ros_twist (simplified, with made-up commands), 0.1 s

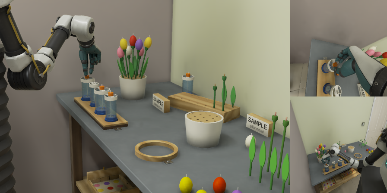R 494 -234 134, 0 0 -100, 97 25 0, 21, tips 15 29 124, 22 64 124, 3 65 125, -10 40 66, -21 39 60. Base. Camera -978 -1010 523, 90 32 -29, 34 -94 1

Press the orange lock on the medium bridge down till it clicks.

twist: {linear: {x: 0.001, y: -0.003, z: 0.068}, angular: {x: 0.00, y: 0.00, z: 0.00}}
gripper: {position: 0.031}
thumb: {thumb_x: 0.000, thumb_y: 0.000, thumb_z: 0.000}
index: {index_x: 0.006, index_y: -0.028, index_z: 0.004}
middle: {middle_x: 0.014, middle_y: -0.005, middle_z: -0.001}
ring: {ring_x: 0.000, ring_y: 0.000, ring_z: 0.000}
little: {little_x: 0.000, little_y: 0.000, little_z: 0.000}
cmd_vel: {linear: {x: 0.000, y: 0.000}, angular: {z: 0.00}}
